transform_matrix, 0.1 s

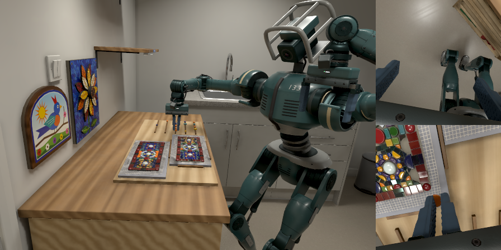R 380 -382 70, 0 -1 -100, 86 -51 0, 9. L 329 292 307, 0 0 -100, 0 -100 0, 110. Base. Camera 995 629 449, -54 -79 -29, -84 55 5
right matrix: 0.510 0.860 0.001 0.380 0.860 -0.510 -0.008 -0.382 -0.006 0.005 -1.000 0.070; gripper: 0.009
left matrix: 1.000 0.000 0.000 0.329 0.000 -1.000 0.000 0.292 0.000 0.000 -1.000 0.307; gripper: 0.110
base: 0.000 0.000 0.000

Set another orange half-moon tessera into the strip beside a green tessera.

right matrix: 0.502 0.865 0.001 0.380 0.865 -0.502 -0.008 -0.331 -0.006 0.005 -1.000 0.069; gripper: 0.000
